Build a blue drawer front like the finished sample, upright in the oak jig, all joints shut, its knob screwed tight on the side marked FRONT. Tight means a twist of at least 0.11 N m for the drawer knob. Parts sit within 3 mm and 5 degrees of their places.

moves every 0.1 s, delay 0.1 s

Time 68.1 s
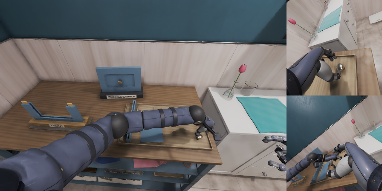C543 R601602296410519539538488592062t515508624i524585625m507585625r490540566l479539560e605608182 L575649339500600500411500454048t515485624i524422626m506422625r490460566l479461560e474598317 E516543

L500519501e503495502
L500516500e502495502
L500509500e501497501
Le500499500
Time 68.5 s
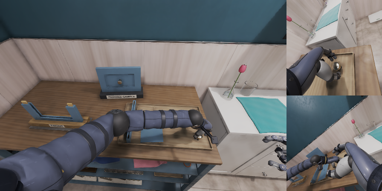C543 R601602296410520539538488592062t515508624i524585625m507585625r490540566l479539560e605608182 L575656339500600500411500454048t515485624i524422626m506422625r490460566l479461560e474596318 E516543

hold
L499500500t500496500i500505500m500504500
Lt500495500
Lt500495500i500505500m500504500
L500500500t500496500i500506500m500504500
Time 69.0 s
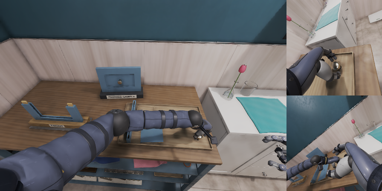C543 R601603296410520539538487592062t515508624i524585625m507585625r490540566l479539560e605608182 L575656340500600500411500454042t515482624i524425626m506425625r490460566l479461560e474596318 E516543

Lt500496500i500506500m500504500
Lt500496500i500506500m500504500
Lt500496500i500506500m500504500
Lt500496500i500506500m500504500
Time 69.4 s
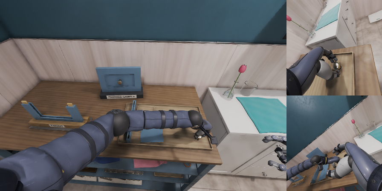C543 R601602296410520539538487592062t515508624i524585625m507585625r490540566l479539560e605608182 L575656340500600500411500454032t515477624i524432626m506429625r490460566l479461560e475596318 E516543

Lt500496500i500506500m500504500
Lt500501500i500501499m500504500
Lt500501500m500504500
Li500500499m500504500
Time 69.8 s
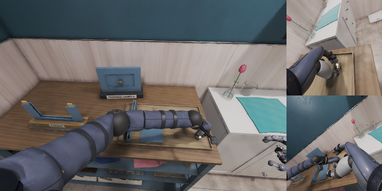C543 R601602296410520539538487592062t515508624i524585625m507585625r490540566l479539560e605608182 L575656340500600500411500454025t515475625i524436626m506434625r490460566l479461560e475596318 E516543

Lt501494499i500503500m500501500l500500499
Lt501485497i499507499m500503499r500499498l500500498
L500499500t501481495i499509498m500506497r500500497l501500497
L500493500r500500497
